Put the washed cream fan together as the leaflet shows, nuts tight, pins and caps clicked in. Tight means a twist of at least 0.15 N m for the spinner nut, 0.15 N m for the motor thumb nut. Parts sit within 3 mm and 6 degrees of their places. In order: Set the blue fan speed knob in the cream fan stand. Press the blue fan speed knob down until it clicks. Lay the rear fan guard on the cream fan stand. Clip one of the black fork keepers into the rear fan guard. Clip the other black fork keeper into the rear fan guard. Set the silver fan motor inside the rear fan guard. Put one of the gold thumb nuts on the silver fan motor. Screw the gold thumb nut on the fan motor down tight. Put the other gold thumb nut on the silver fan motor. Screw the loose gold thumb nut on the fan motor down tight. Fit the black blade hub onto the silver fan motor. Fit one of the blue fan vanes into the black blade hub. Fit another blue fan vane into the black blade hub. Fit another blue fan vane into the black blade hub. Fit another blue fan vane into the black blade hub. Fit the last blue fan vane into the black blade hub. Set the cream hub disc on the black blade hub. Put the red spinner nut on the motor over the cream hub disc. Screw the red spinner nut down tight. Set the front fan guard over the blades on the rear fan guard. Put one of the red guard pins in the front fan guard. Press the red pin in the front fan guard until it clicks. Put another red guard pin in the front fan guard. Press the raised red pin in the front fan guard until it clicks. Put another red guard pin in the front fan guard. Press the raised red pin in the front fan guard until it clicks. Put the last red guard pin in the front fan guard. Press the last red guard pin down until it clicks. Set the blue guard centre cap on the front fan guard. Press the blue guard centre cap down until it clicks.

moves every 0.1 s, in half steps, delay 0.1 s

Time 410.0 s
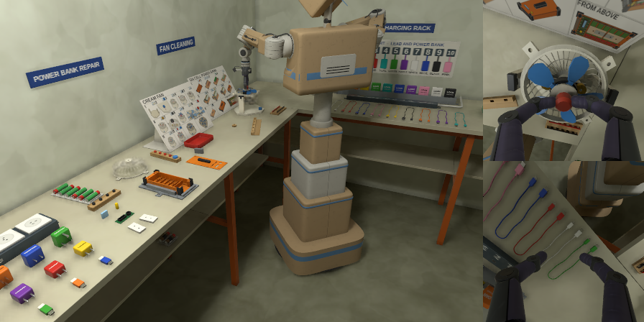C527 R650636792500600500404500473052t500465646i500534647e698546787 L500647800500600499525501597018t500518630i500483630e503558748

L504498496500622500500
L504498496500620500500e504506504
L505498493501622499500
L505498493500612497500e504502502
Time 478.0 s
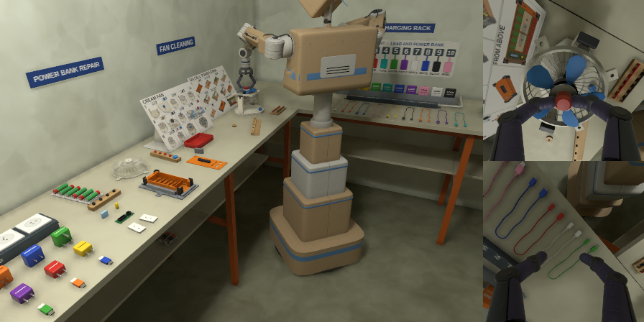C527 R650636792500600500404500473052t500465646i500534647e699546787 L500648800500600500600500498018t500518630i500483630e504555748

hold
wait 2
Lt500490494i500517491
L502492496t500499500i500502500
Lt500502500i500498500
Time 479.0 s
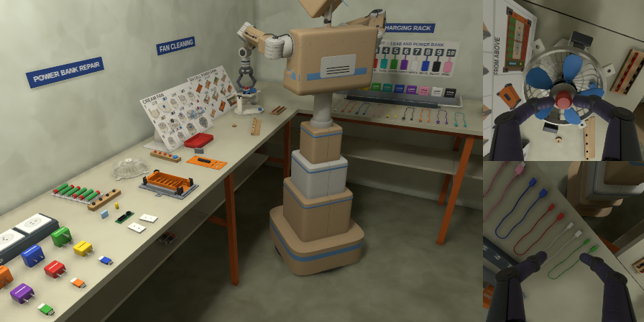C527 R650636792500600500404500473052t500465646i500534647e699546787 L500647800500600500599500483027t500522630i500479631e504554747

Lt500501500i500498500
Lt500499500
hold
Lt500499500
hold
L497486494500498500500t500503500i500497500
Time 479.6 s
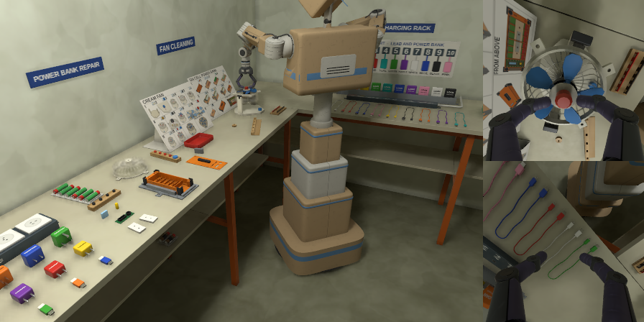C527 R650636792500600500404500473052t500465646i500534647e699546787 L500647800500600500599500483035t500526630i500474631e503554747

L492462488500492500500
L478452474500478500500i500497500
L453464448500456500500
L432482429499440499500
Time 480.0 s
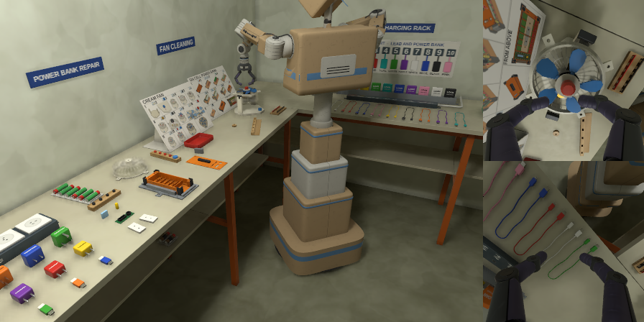C527 R650636792500600500404500473052t500465646i500534647e699546787 L498641798500600500600500490041t500529630i500472631e501550745

L423492422499432499500
L421496420500428500500
L421498420499428501500
L427498423497430500500
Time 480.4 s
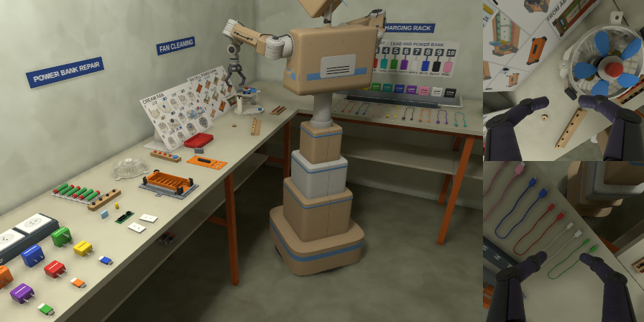C527 R650636792500600500404500473052t500465646i500534647e699546787 L481639782500600501591500542041t500529630i500471631e485548731

L428498425499432499500
L435498432500440500500
L451496447499454501500
L468496465499468501500
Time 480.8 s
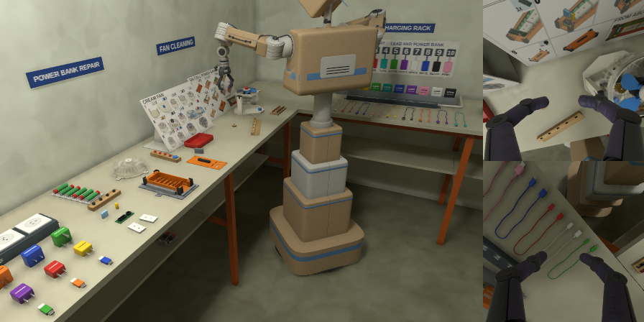C527 R650636792500600500404500473052t500465646i500534647e699546787 L466640767500600500563499578041t500529630i500471631e474550718

L487496482499484501500
hold
hold
hold
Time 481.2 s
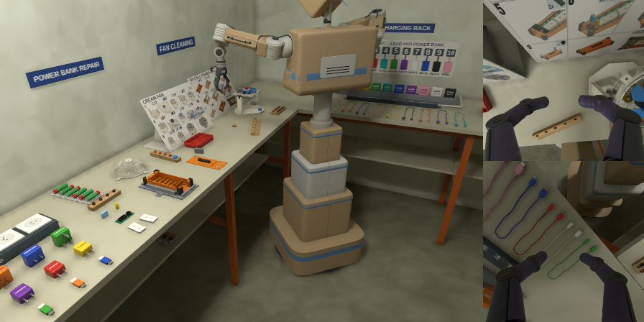C527 R650636792500600500404500473052t500465646i500534647e698546787 L463639764500600500554500584041t500529630i500471631e472551714

hold
hold
L504498502
hold
hold
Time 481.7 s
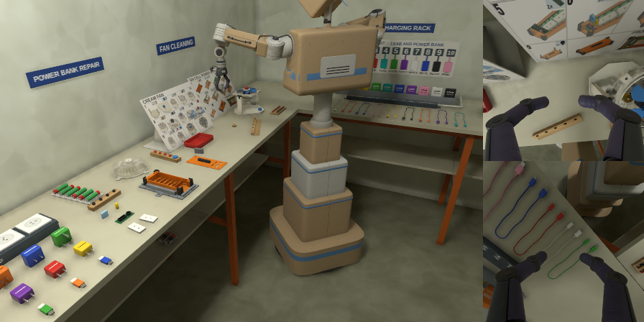C527 R650636792500600500404500473052t500465646i500534647e698546787 L463640765500600500554501584041t500529630i500471631e472551714

L503498497
hold
hold
B498501500
B493504500
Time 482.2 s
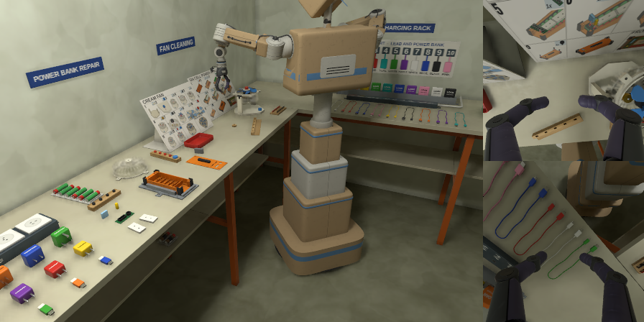C527 R650636792500600500404500473052t500465646i500534647e698546787 L463640765500600500554501584041t500529630i500471631e472551715

B487508500
B481512500
B475516500
B469520500
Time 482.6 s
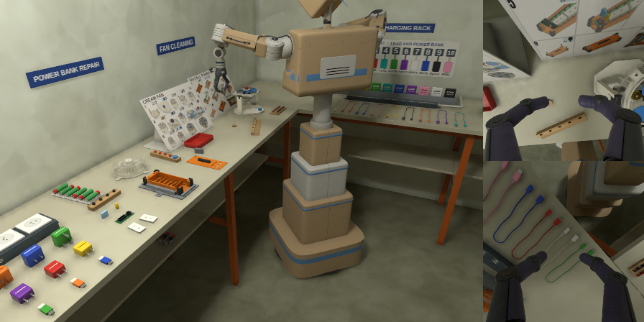C527 R649636786500600500404500473052t500465646i500534647e697546781 L462640760500600499554501584041t500529630i500471631e470551709

B463523500
B458526500
B454529500
B451531499
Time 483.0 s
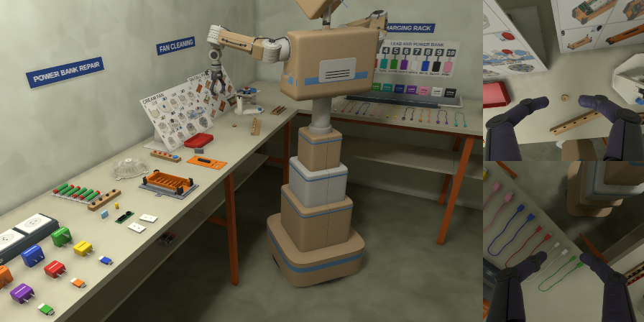C527 R643636767500600500404500473052t500465646i500534647e692546765 L456640740500600499554501584041t500529630i500471631e466551692

B448533499
B444535500
B442536500
B440537500
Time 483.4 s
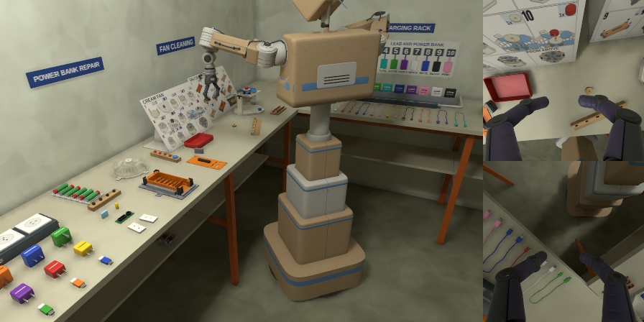C527 R636636742500600500404500473052t500465646i500534647e686546740 L449640715500600499554501584041t500529630i500471631e459551668

B440537500
B438539500
B440538500
B441537500
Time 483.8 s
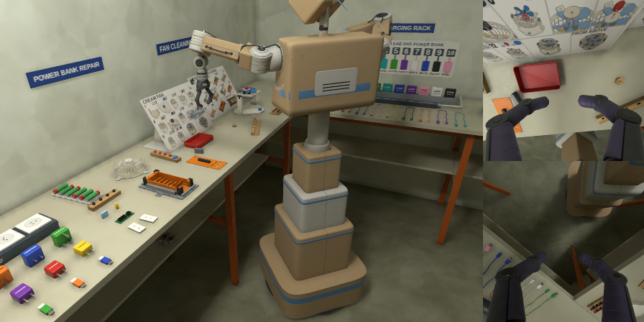C527 R628636713500600500404500473052t500465646i500534647e678546712 L441640686500600500554501584041t500529630i500471631e451551640

B443536500
B445535499
B448533499
B450531500
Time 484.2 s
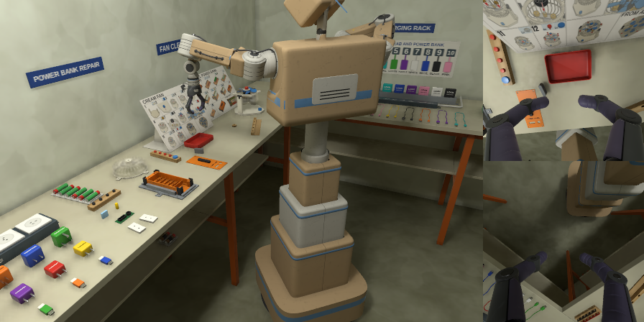C527 R620636686500600500404500473052t500465646i500534647e670546684 L433640660500600500554500584041t500529630i500471631e443551613

B454528500
B460525500
B465522500
B470519500
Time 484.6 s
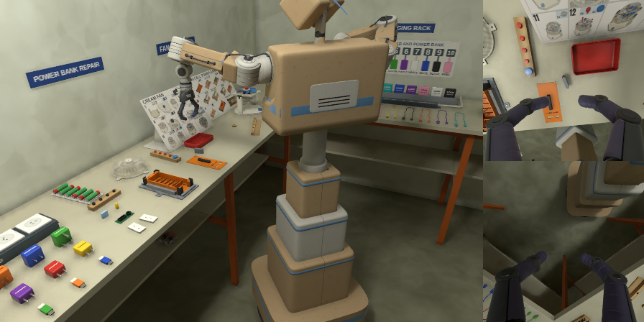C527 R615636667500600500404500473052t500465646i500534647e664546662 L428640641500600500554500584041t500529630i500471631e437551591

B475516500
B481512500
B487508500
B493505500
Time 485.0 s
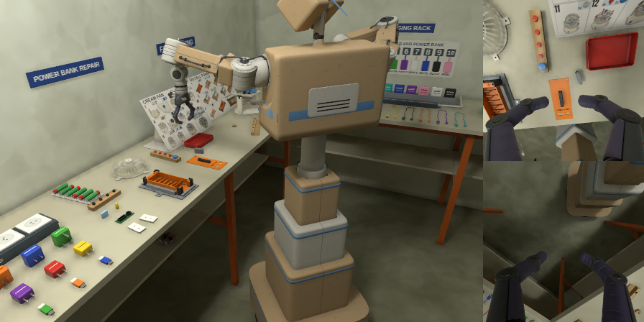C527 R611636654500600500404500473052t500465646i500534647e660546650 L424640628500600500554500584041t500529630i500471631e434551579

B497505498
B495512492
B491523485
B488534478
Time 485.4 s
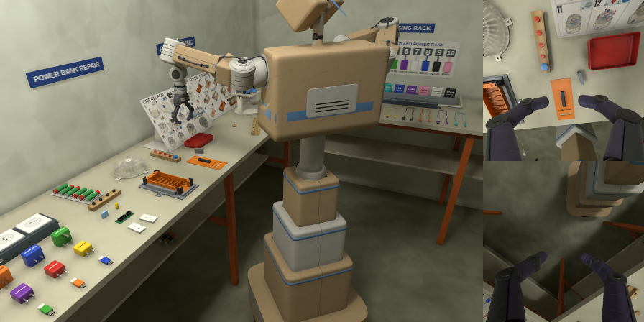C527 R610637651500600500403500474052t500465646i500534647e659546646 L423640628499600499556501583041t500529630i500471631e432551577

B485541474
B483547470
B483548470
B483546471
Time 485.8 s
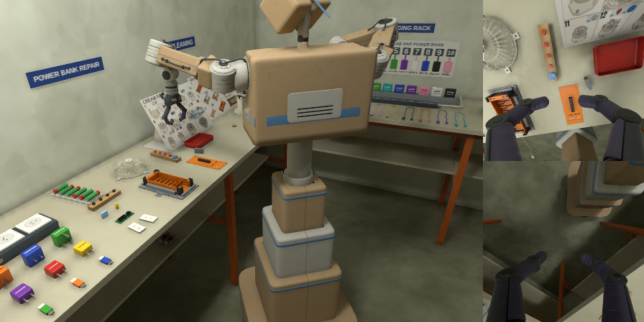C527 R602636637500600500402500481052t500465646i500534647e651546629 L414640626500600500561500579041t500529630i500471631e419551576

B485540475
B488532480
B492520487
hold
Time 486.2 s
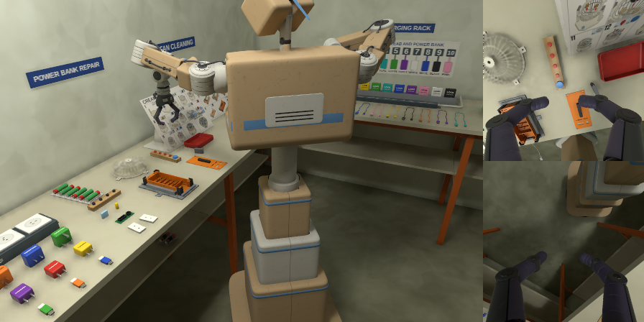C527 R592636623501600500401501489052t500465646i500534647e641546612 L404640627500600500567500574041t500529630i500471631e406551577

hold
hold
hold
hold
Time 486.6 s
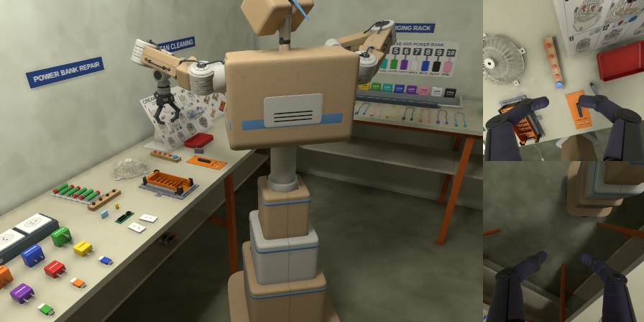C527 R593636623500600500401500489052t500465646i500534647e640546609 L405640628499600499567501574041t500529630i500471631e405551577

hold
hold
hold
L487506485500486500500
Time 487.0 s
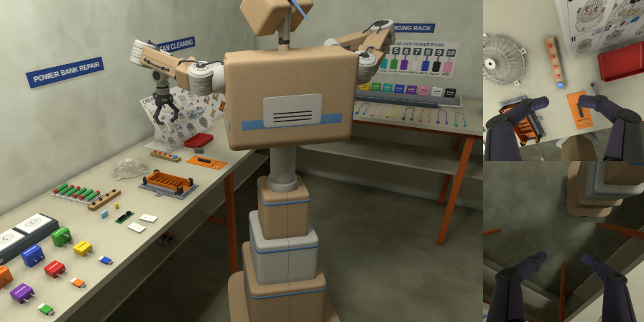C527 R592636623500600500401500489052t500465646i500534647e640546610 L404640627500600500567500574041t500529630i500471631e404551576

L463516469500470500500
L440526453500452500500
L428532446500442500500
L423536440500436500500
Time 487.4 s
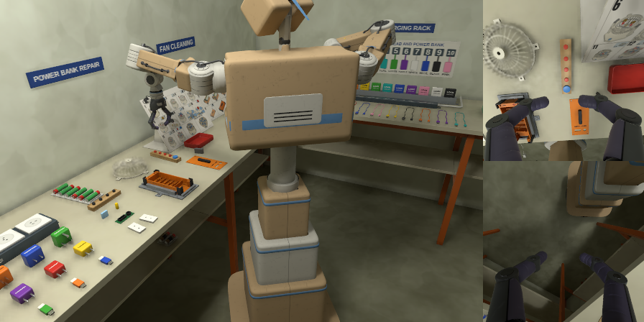C527 R593636623500600500401500489052t500465646i500534647e640546610 L395644621500600499547500588041t500529630i500471631e401554572

L418538439502434501500
L419538437502434501500
L421536439500434500500
L423534440499436502500
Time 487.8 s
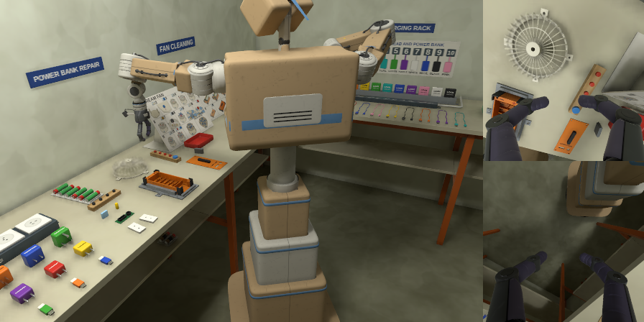C527 R592636623500600500401500489052t500465646i500534647e640546610 L380652610500600500507500600041t500529630i500471631e395560563

L427532444500440503500
L442526455500452503500
L459518465502464501500
L479508481502480501500
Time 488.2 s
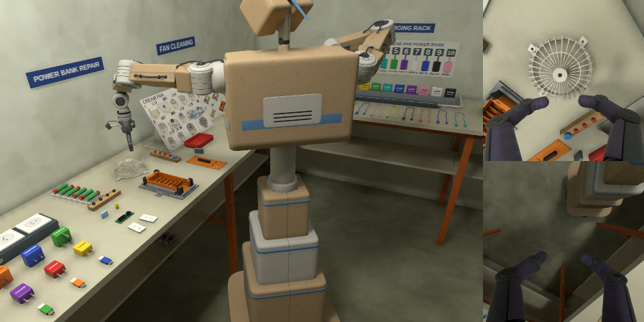C527 R592636623500600500401500489052t500465646i500534647e640546610 L363660599500600500463500593042t500529630i500471631e394566559

hold
hold
hold
hold
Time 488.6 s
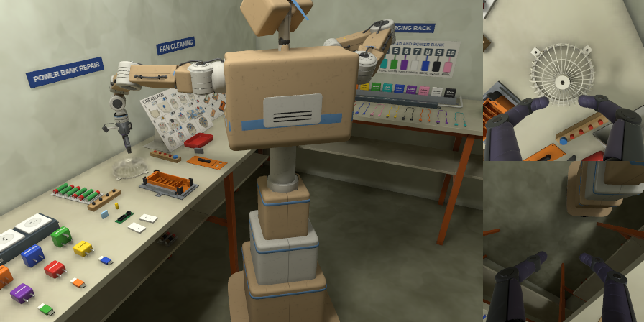C527 R592636623500600500401500489052t500465646i500534647e640546610 L362661597500600500457500590042t500529630i500471631e393567558

L496512495
L490530490e507530518
L491546488e508540522
L496550489499500502500e510538520
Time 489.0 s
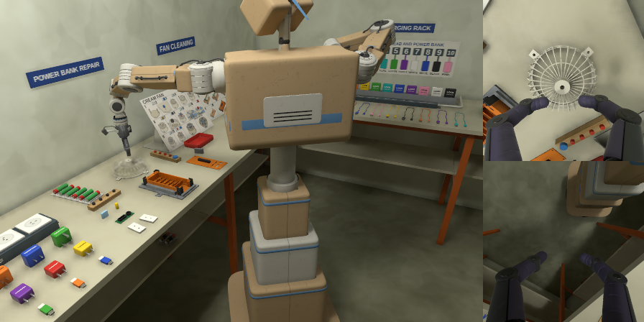C527 R592636623500600500401500489052t500465646i500534647e640546610 L360665596500600500457500590042t500529630i500471631e394569560

L499542494e510534520
L502530497e508528516
L503516500e506512512
Le504504508
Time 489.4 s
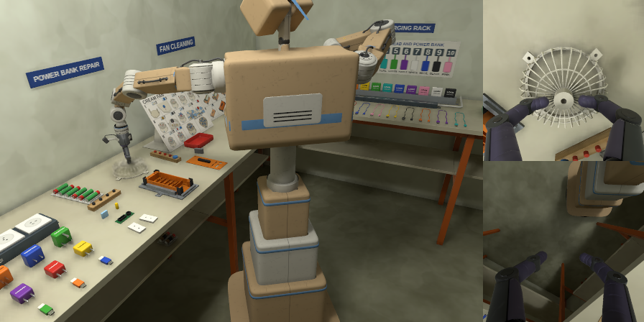C527 R592636623500600500401500489052t500465646i500534647e640546610 L359673596500600499457500590042t500529630i500471631e396576563

hold
L502496497t500493500i500506500
Li500511500
hold
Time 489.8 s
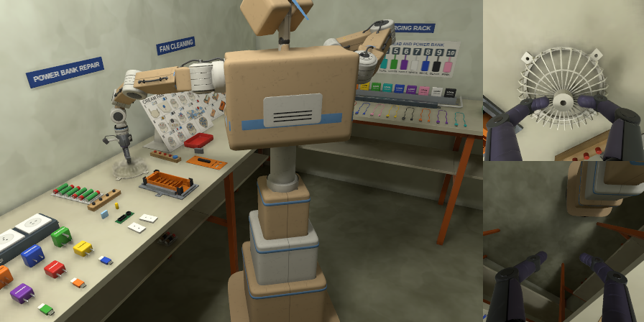C527 R592636623500600500401500489052t500465646i500534647e640546610 L359674596500600500457500590036t500526630i500473631e396576563

Li500505500
Lt500503500
Lt500497497i500509495
Lt500490495i500518490
Lt500485492i500523485
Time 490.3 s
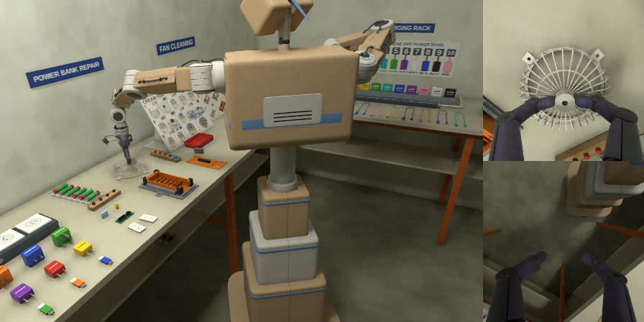C527 R592636623500600500401500489052t500465646i500534647e640546610 L359674596499600500457500591025t500524629i500482630e396576563

Li500521488
Lt500484493i500523487
hold
hold
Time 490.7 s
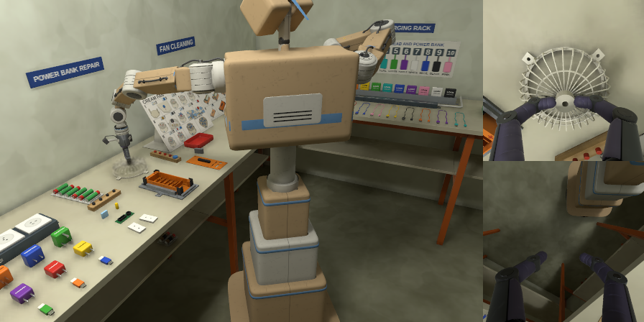C527 R592636623500600500401500489052t500465646i500534647e640546610 L359674596499600500457500591024t500523629i500482630e396576563

Lt500486493i500522487
Lt500488494i500519489
L504494498t500490495i500517491
L504480498t500491496i500516492
L502466497i500515493
L502460497t500492496i500514493
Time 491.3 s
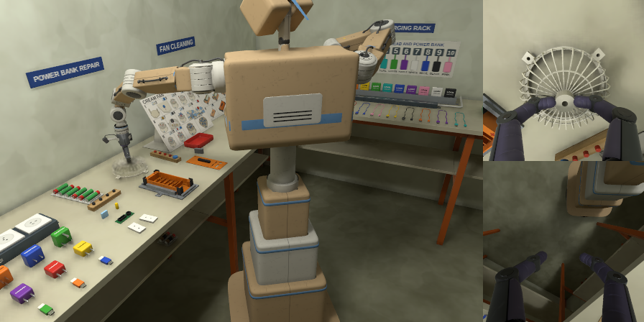C527 R592636623500600500401500489052t500465646i500534647e640546610 L359672596499600500457500590024t500522630i500482631e396576563

L504458498i500513493
L504458498t500493497i500513494
L504464498
L504476498i500512494
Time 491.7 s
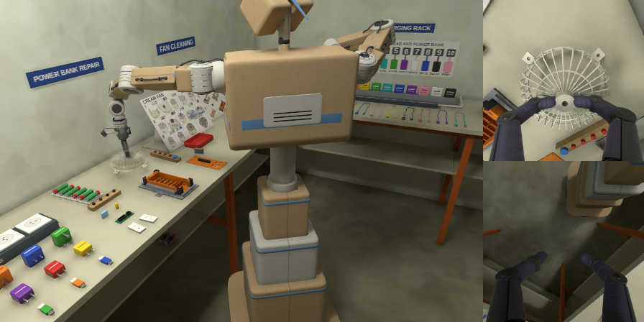C527 R592636623500600500401500489052t500465646i500534647e640546610 L359666596499600500457500590024t500522630i500482631e394571560

hold
hold
hold
L523482513500494500500
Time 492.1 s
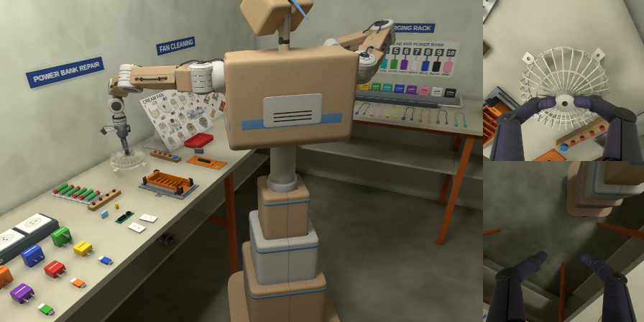C527 R592636623500600500401500489052t500465646i500534647e640546610 L359663596499600500458500591024t500522630i500482631e394570559

L547466531500490500500
L573452549500486500500
L586442559500482500500
L595436566500480497500
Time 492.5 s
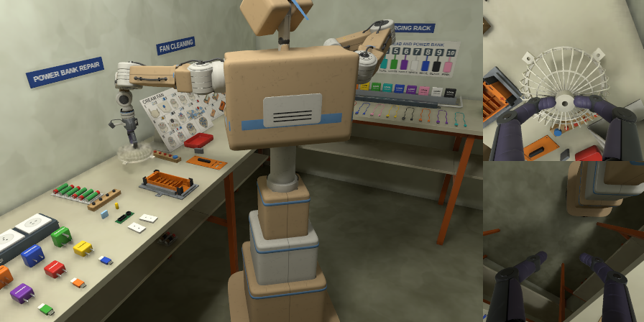C527 R592636623500600500401500489052t500465646i500534647e640546610 L370656603499600500450500587024t500522630i500482631e393567559

L596436569500478497500e522458547
L597436570500478497500e530454559
L594436565498480499500e536452561
L597436568498480499500e545450566
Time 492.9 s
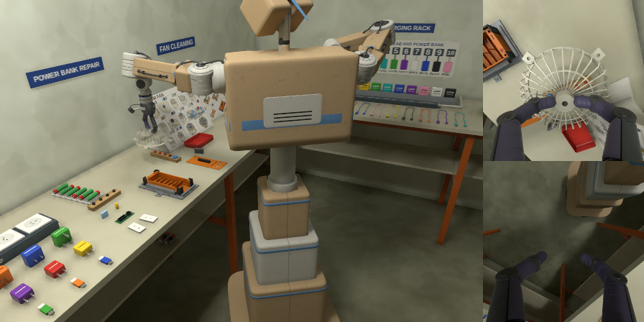C527 R593636623500600500401500489052t500465646i500534647e640546610 L386646616500600500439500579024t500522630i500482631e397559566

L597436568500478500500e553450566
L595436566501478498500e561452568
L591438563501480498500e567454564
L570450550498486499500e562466553
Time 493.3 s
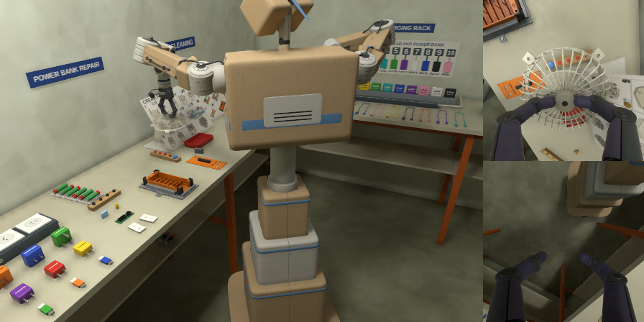C527 R593636623500600500401500489052t500465646i500534647e640546610 L408631632500600500426500568024t500522630i500482631e407549578

L553462536500490500500e551476542
L529480518501494498500
hold
hold
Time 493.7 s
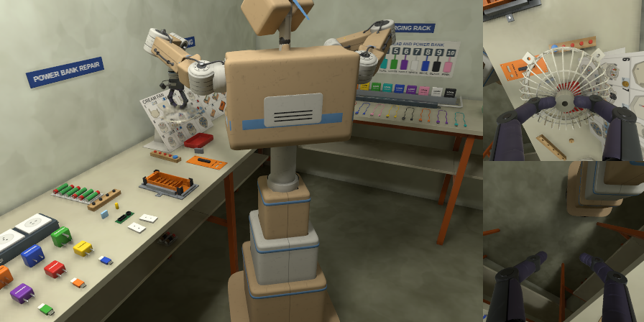C527 R593636623500600500401500489052t500465646i500534647e640546610 L417625639500600500422500563024t500522630i500482631e416543586

hold
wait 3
L501498496
hold
hold
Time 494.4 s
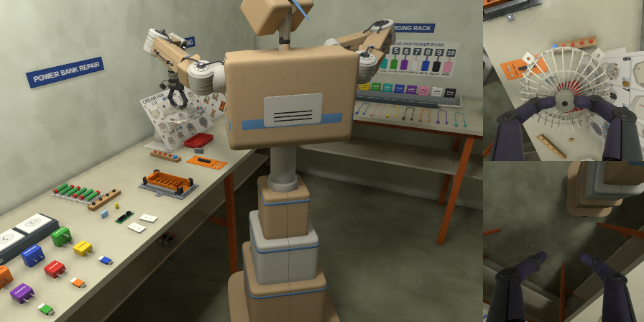C527 R593636623500600500401500489052t500465646i500534647e640546610 L417625639500600500422500563024t500522630i500482631e416543586

hold
B501497500
B505486500
B510472501
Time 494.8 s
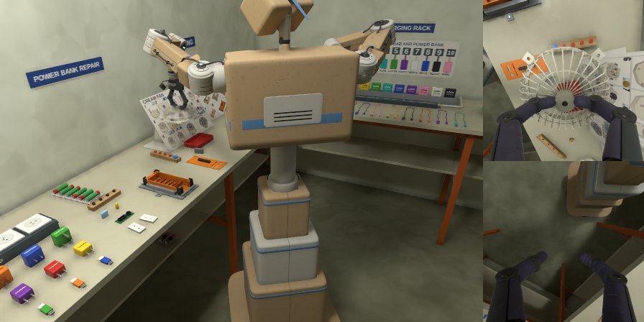C527 R593636623500600500401501489052t500465646i500534647e640546610 L417626639501600500422501563024t500522630i500482631e416543586

L510494500499500502500 B514458502
B517449502
B519444502
B519446502
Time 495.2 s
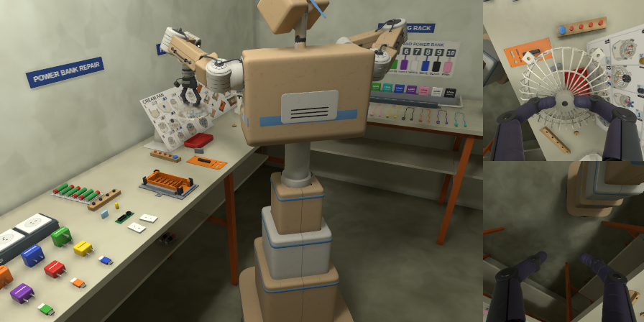C527 R611636632500600500401500489052t500465646i500534647e655546617 L435625647500600499422501562024t500522630i500482631e432543593

B517453501
B513463501
B508477501
hold
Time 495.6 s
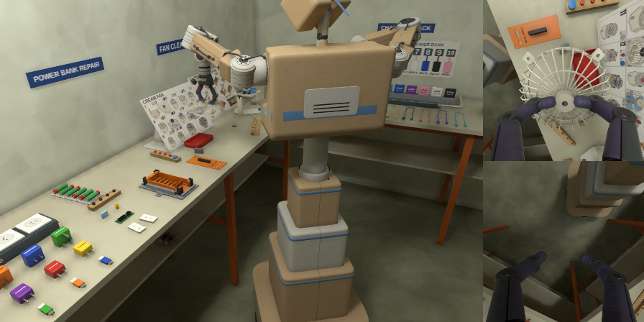C527 R626636640500600500401500488052t500465646i500534647e673546627 L450625655500600499422500562024t500522630i500482631e449543601

B503498499
B506498499
B509497500
L509498505 B512496500
